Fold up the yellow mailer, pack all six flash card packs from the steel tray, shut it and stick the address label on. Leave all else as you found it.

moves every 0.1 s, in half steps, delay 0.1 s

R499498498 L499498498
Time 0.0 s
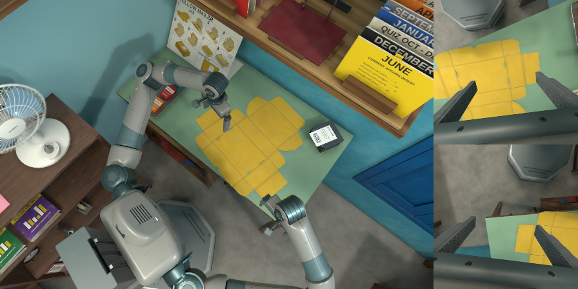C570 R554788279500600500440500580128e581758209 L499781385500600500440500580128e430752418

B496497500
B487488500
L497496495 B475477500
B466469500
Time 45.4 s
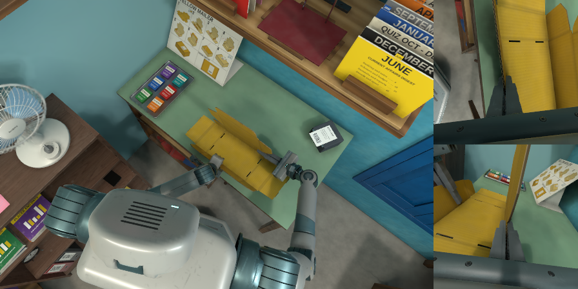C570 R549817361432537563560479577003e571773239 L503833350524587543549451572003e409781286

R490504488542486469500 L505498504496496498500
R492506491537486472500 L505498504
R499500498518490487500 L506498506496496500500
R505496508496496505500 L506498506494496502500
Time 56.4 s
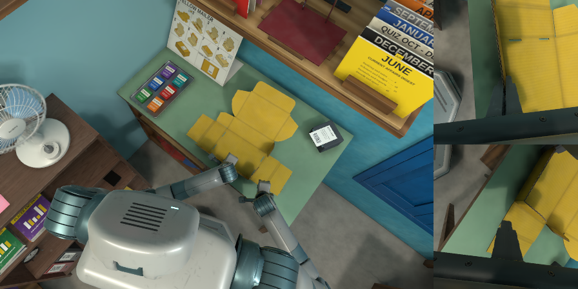C570 R550832320511588546513453587000e580765214 L509841353499590543555464576003e430778293

R487514494507484451500
R487514494509484450500
R487512494509484450500e450524499 L496506498494500499500
R487512494509486450500e451522500 L494498499491500494500
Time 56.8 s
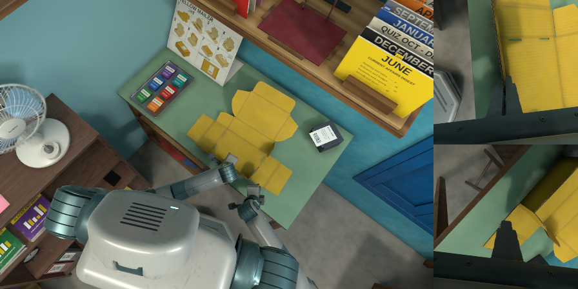C570 R548835319530581550493449586000e572769213 L509841353499590543555464576003e430778293

R487512494506486449500 L494490499486500485500
R485512495507486451500 L493482500482500478500
R487510499508486452500 L494478502480500475500
R503508517506488465500 L492476503479500473500
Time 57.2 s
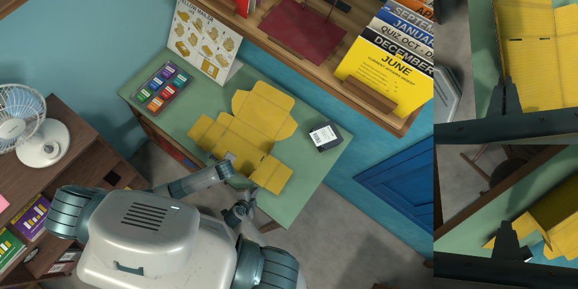C570 R547837319546569556472451583000e564773213 L509839353505592538553465577003e428779293

R523506540503494479500e498508534 L492476503479500473500
R539504558e515504547 L496484500482500478500
R545504564
R538500545503500505500 L500506496496498498500
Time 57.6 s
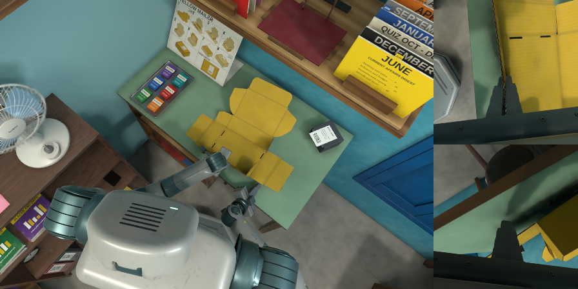C570 R550838325552562559463453581000e562774217 L508835354515594531550466580003e423779295

R527498521509500514500 L500514493502498506500
R514496503512500519500 L502520492506498513500
R506496498516500521500 L501522490509500518500
R497496502516500521500 L498524494511502521500
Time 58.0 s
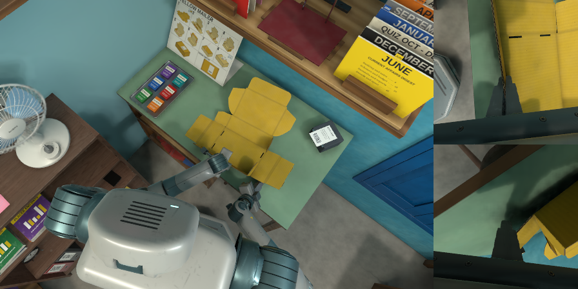C570 R554839328548562561467448579000e566773219 L509837353512594533549465580003e424779294

R489492509514500519500 L497526495511502521500
R477484517512500516500e508496497 L495522496510502520500
R469476522510500512500 L495518496508502516500
R459468528508500509500 L493514497506502513500
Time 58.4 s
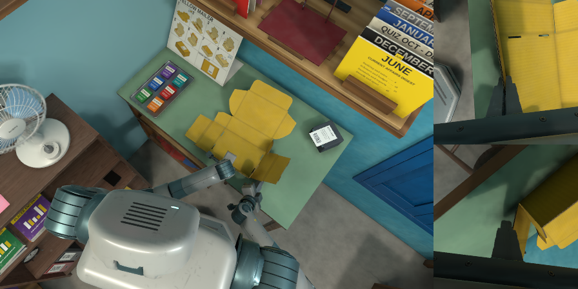C570 R553838330542562566472440575000e568772217 L509840353503592539552465578003e429779293

R455464533 L493510497
R455464533
R460470530
R472480520
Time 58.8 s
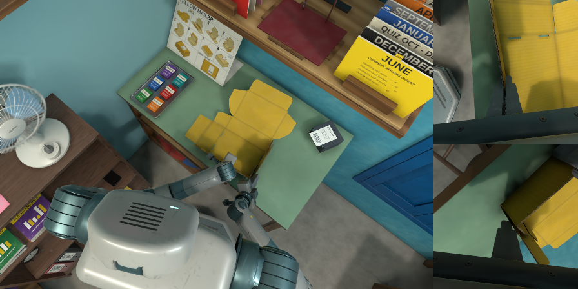C570 R547833335540562567474437573000e565773219 L509841353502591541553464577003e429779293

hold
R487490506503498501500
hold
R490494504
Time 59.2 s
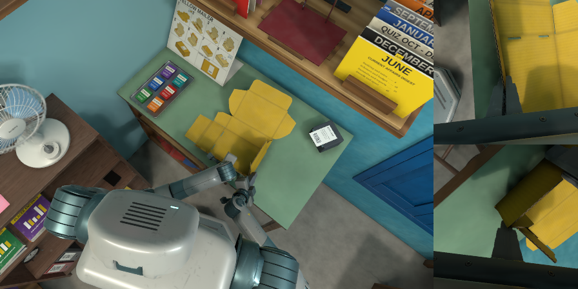C570 R545832336541562567474437574000e563775221 L509841353501591541553464577003e429779293

hold
hold
R490496504
R494496499e508498502
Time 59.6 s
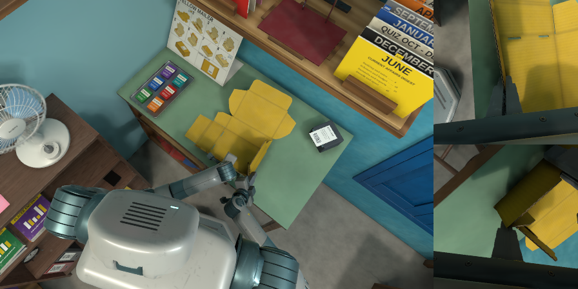C570 R544832336541562567474437573000e563775221 L509841353501591541553464577003e429779293

R514500470e527486476 L498506494
R534504434e548472444 L497506492500502507500
R533498399501496502500e553462415 L498506489
R520486388499496503530e547458409 L499506487500500507500
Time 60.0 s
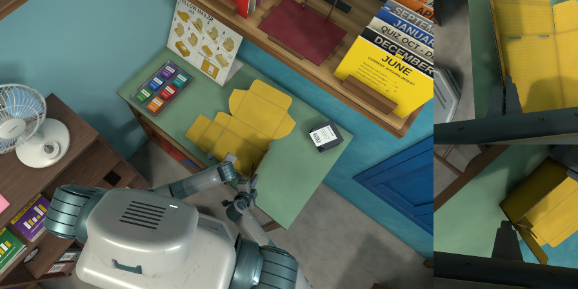C570 R547832331540562568474437573000e565773219 L509841353501591541553464577003e430779293

R497476417498500515500e536466433 L499506487
R480474453496504528500e530476465 L497506488499498506500
R470476486494506539500 L495506489
R466478498493506545500 L495506489499498506500
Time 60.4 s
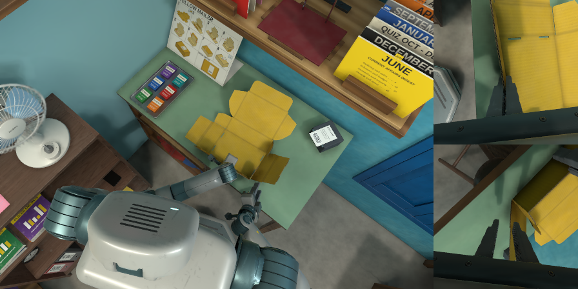C570 R547829319534566567480435573030e572768207 L509841352500591542552465578003e430779292

R464476504492506548500 L497506488
R463476502492508548500 L498506485499498506500
R463474502492508548500e534484512 L497506483499496506500
R461474501492506548500 L498506485
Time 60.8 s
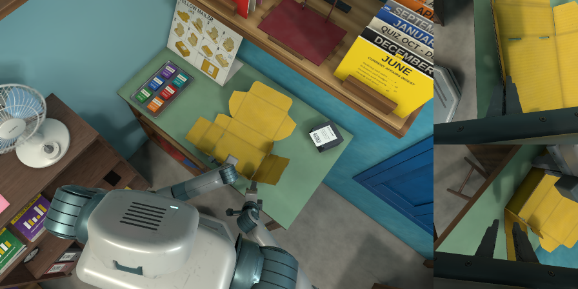C570 R542826319519575563500436576030e576766207 L510841350499591542551464578003e431779291

R462474503492506548500 L496506486498496504500
R462476503490506549500 L496506486
R464480504490506549500 L498506485
R468484506490506549500 L497506483498496504500
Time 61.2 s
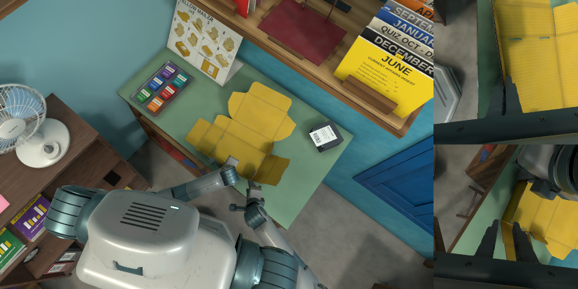C570 R536822320501580560519441579030e581763209 L510841349498591542550465579003e432779290

R476494510490506549500e546476521 L498506485
R483504518490508549500e547476525 L496506486
R489516524490508549500 L497506488497498502500
R492524529491508546500 L497506488497498502500
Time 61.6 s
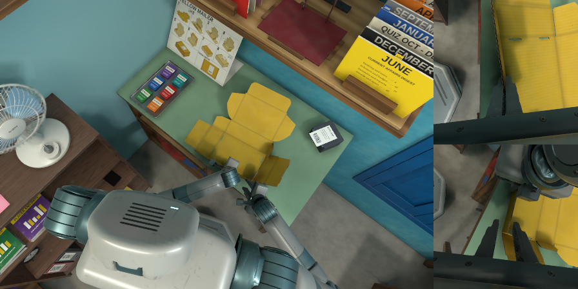C570 R533822322482581556536452580030e587760211 L510841347497591542548465580003e433779289

R492534533491506539500 L497506488
R489544535495504529500 L497506488498498501500
R482556539497502518500 L496506490
R476562541
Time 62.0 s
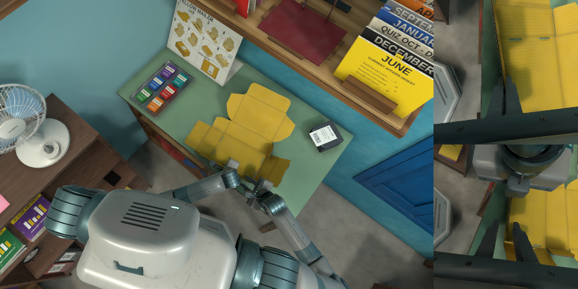C570 R531828327467578554547464581030e592758216 L510841346496591542547464581003e433779288

R478550533
R485532521
hold
hold
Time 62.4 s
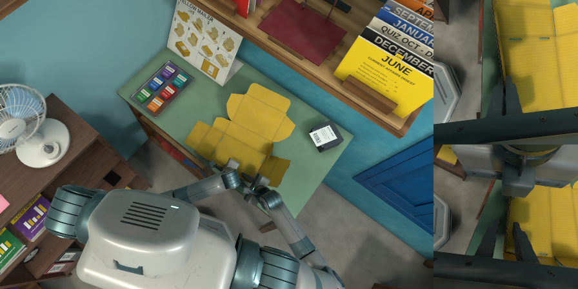C570 R529835332465577554548466581030e588762222 L510841346497591542547464581003e433779288

R497500499500500500500
R497498499500500500470
R498500501
hold
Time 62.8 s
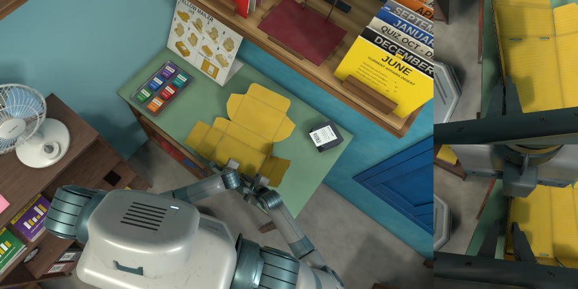C570 R529836332465577554548466581010e587763222 L510841346497591542547464581003e433779288

hold
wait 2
L492498495497498502527
R495504496 L486492497496500500500e497502495
L458488512489504493500
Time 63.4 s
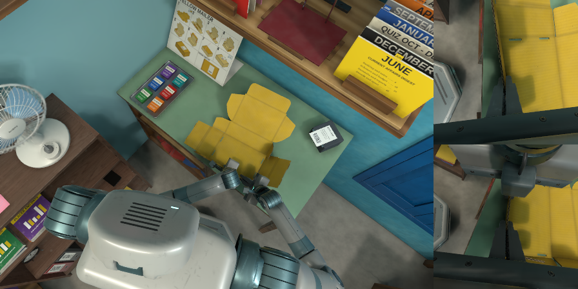C570 R529835333466577554548465580003e587763222 L510841346496591542547464581004e433779288

R495506496 L429488530479508482500
L408484549473512472500
L399484557470514467500
L396482561469514465500
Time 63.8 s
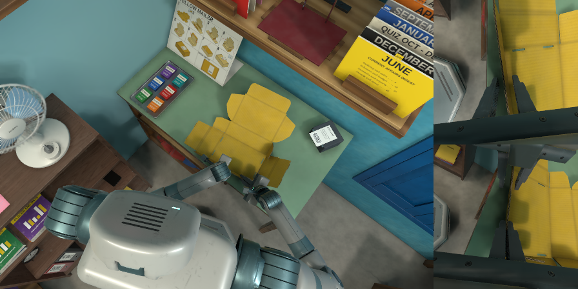C570 R529836333466577554548464580003e587763222 L502840349504594534547469582030e423780290

R496506498 L396480561470514464500
L396478561470514464500
L404476561469512465500
L442474562472508478500
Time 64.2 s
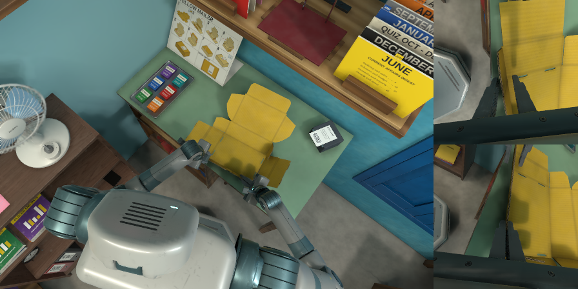C570 R529836333466577554548464580003e587763222 L486837359523596516549474583030e402778298

L487472562475504490500
L532472558476502503500e564478590
L554474549476502510500e593478591
L569476535478500514500
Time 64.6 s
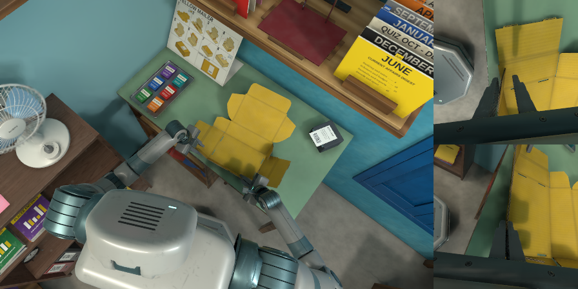C570 R528836333466577555549464580003e587763222 L480834369532595501549482585030e397774309

L574480517478500514500
L577488494481500512500
L577494473486500509500
L570500454492500505500
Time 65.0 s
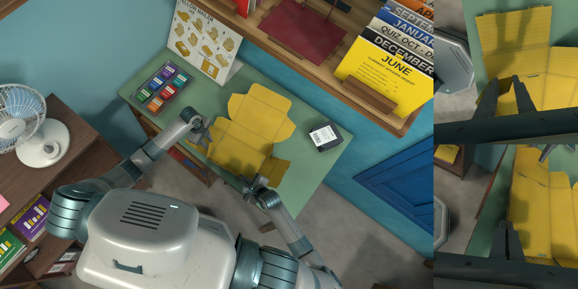C570 R528835333466577555549465580003e586763222 L491831373525596489550496586030e413771321

L560506441
L544510435
L528514432
L515512448
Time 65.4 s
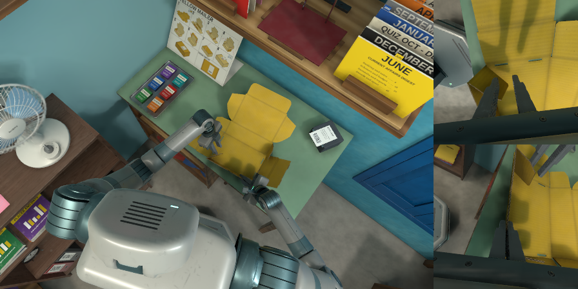C570 R528836333466577555548464580003e586763222 L501832365522596486551501586030e422771319

L504506472
L491494515
R498506497497500502500 L473488550
L454484569502500499500
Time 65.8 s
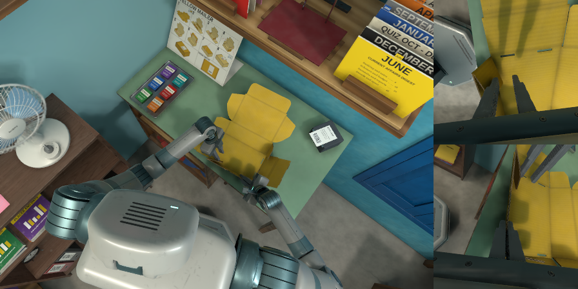C570 R528836333466577555548464580003e587763222 L503833359522596486551501586030e421773316

L438486570503500498500e466486529
L421494555507500496500
L416500539510500494500
L431502522
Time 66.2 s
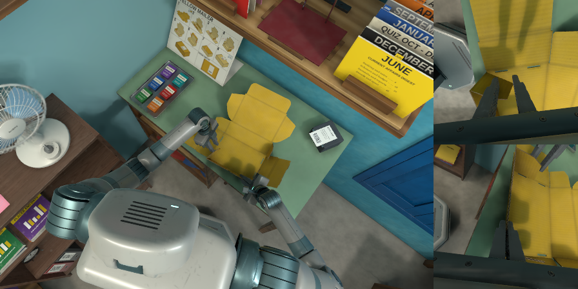C570 R528835333466577554548465580003e587763222 L495831370523596487551499586030e417770321

hold
hold
L494500502
hold
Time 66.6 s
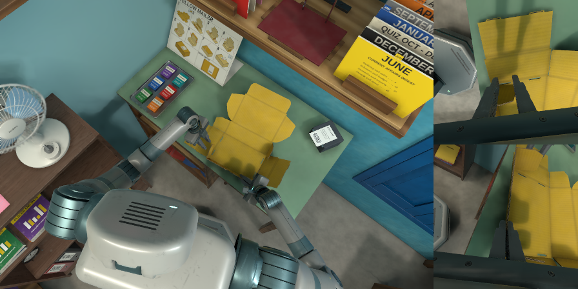C570 R528836333466577554548465580003e587763222 L487831373526596491550495586030e409771319

hold
L517490539498500501536
L536482579497500502500
L553472613493500504500
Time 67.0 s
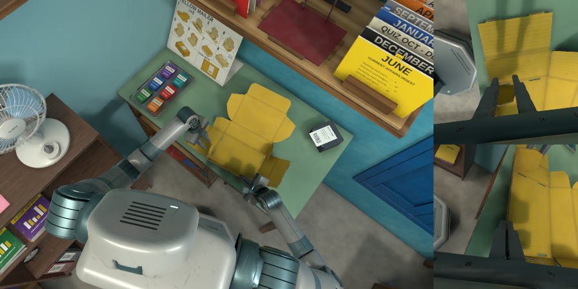C570 R528836333466577554548465580003e587763222 L487831374525596491550495586041e410771320

L558470626493500504500
L558470626493500504500
L557476620495500503500
L546498599498500504500
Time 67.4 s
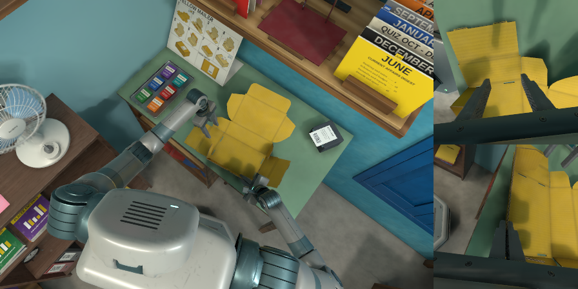C570 R528836333466577554548465580003e587763222 L496828392523596486551500586066e425760337

L535524575498500504500
L522550550499500503491
L508570524
L496576500
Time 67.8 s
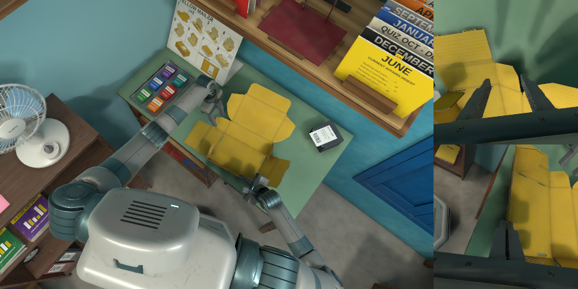C570 R528836333466577554548465580003e587763222 L503830406522596483551503586056e441745349

L486554478
L481522467
L477496460
L474476448502500499500
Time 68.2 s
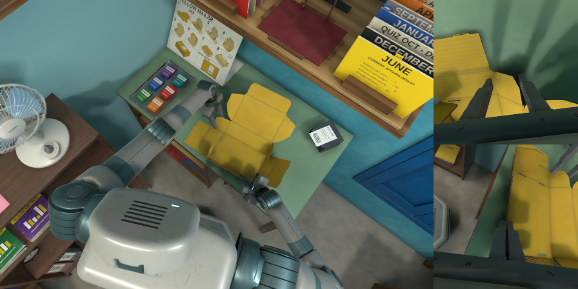C570 R528836333466577554548465580003e587763222 L502839405521596484551503586057e445743349

R498506497 L473460434
L484448425
L500442422502500499500
L528450424
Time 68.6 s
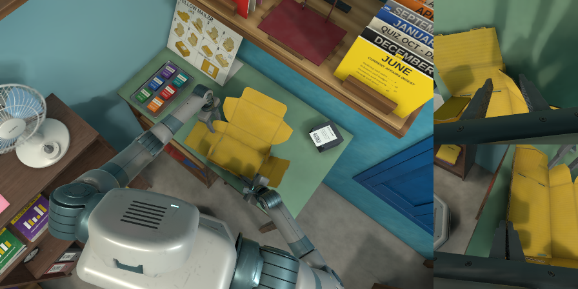C570 R528836333465577554548465580003e587763222 L498834397522597486551502586057e432755341

L551466430
L571488444
L581506456
L582526472
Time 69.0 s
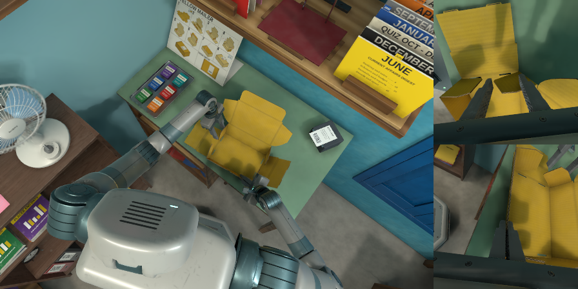C570 R529836333466577555549465580003e587763222 L504828387522597487550501586057e430760335

L578540484
L558536494
L535524499
hold
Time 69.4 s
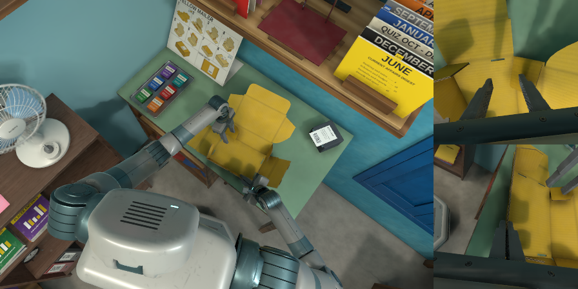C570 R529836333466577554549465580003e586763222 L517833383522597486551501586057e441758334

hold
hold
hold
L469482503
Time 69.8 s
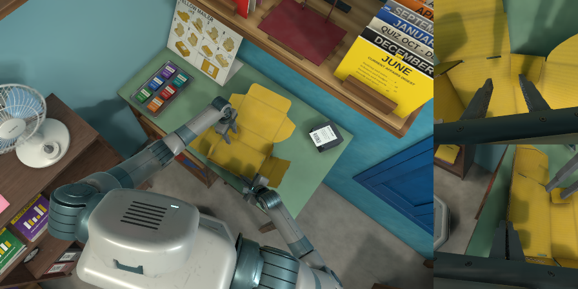C570 R529836333466577554548465580003e586763222 L518835383522597486551501586057e443757334

L439464505
L415458516e428522498
L408466523e431514503
L407486540e443502515
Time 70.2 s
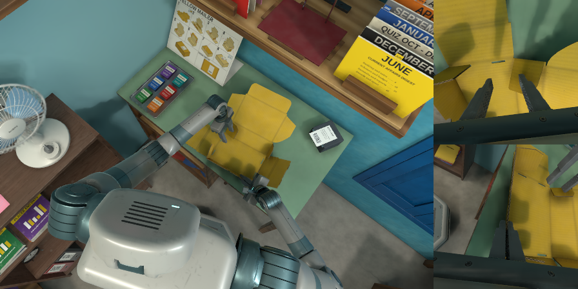C570 R529836333466577554548465580003e586763222 L512831384522597486550501586057e436759334

L410500545500500500460
L416510517511500498460
L426508476524500497460
L427508437536502496500
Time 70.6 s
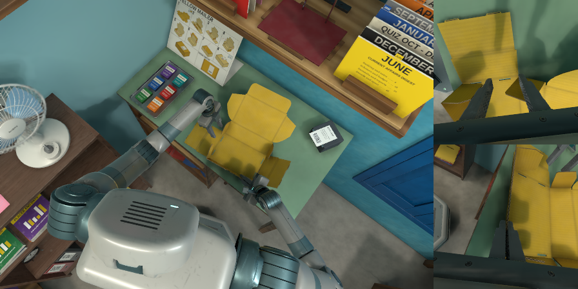C570 R529836333466577554548465580003e587763222 L498830390522597487551500586057e427761335

L427504414543502494500
L424504401548502493500
L424504399550502492464e361550347
L430504404551502491500e374536345
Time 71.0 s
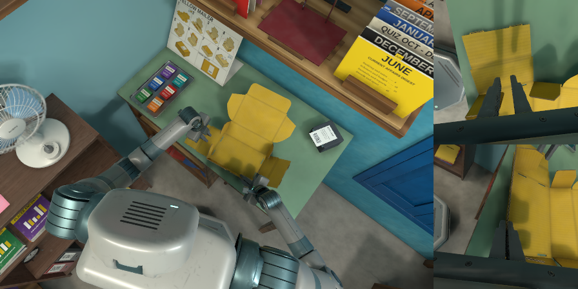C570 R529836333466577554548465580003e587763222 L487831380525597508551480584017e406771318

L442506416551502491500
L457510432551502491500
L474514450552502493500
R500504496500500507500 L487518464552502493500
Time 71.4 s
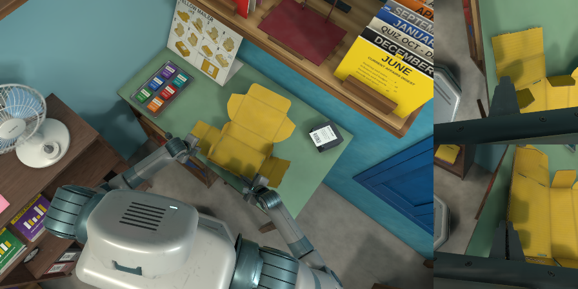C570 R529836333466577554548465580003e587763222 L476833367529590533550456575000e388776295

R501498494504500514500e526482500 L495520473552502493500
R503494493508500521500 L498520478554502492500
R505490492512498526500 L501520478554502492500
R506490491513498528500 L508516490545504493500
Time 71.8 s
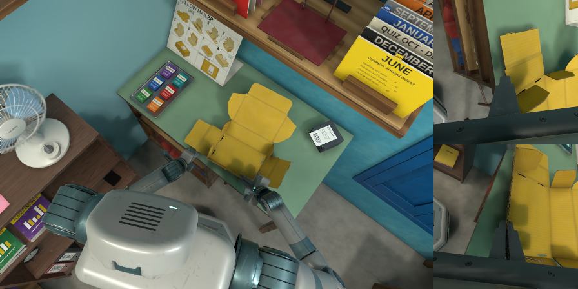C570 R529835333463574556550465579003e589761221 L474836362532576557548435559000e382777277

R506488491513500528500 L521512518
R507490493510500524500 L533508545515502498500
R506494494505502516500 L540506567
R502500496499502506500 L534504561501500497500
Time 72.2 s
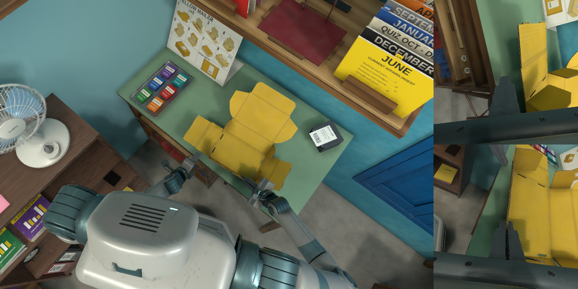C570 R529833332453563562554465577003e596755222 L477838364536563569547424545000e386778268

R497506499493502493500 L516500544495500492500
R494510499489500486500 L501496521490500485500
R493512500487500482500 L495496508487500480500
R493514500486500481500 L500494500488500477500
